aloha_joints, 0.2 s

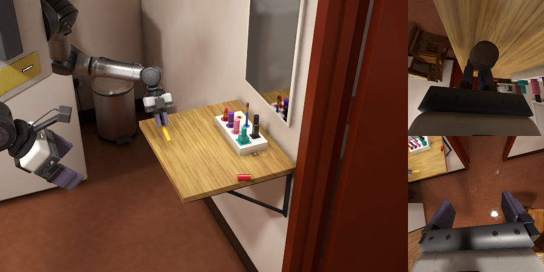R joints 59 55 -36 118 -93 79 2, 505 -226 1319, 38 56 -74, 80 -59 -4, 94. L joints -38 24 36 107 66 -70 -69, 213 496 892, 41 -30 -86, 63 77 4, 13. Torso joints 517. Base. Camera 1188 -824 2016, -42 69 -58, 85 52 1
[-0.664, 0.417, 0.624, 1.867, 1.149, -1.226, -1.206, 0.14, 1.021, 0.952, -0.627, 2.062, -1.616, 1.387, 0.027, 1.00, 0.517, 0.000, 0.000, 0.000]

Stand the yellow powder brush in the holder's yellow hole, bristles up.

[-0.701, 0.489, 0.659, 2.010, 1.053, -1.250, -1.166, 0.10, 1.021, 0.951, -0.628, 2.061, -1.617, 1.386, 0.027, 1.00, 0.517, 0.000, 0.000, 0.000]
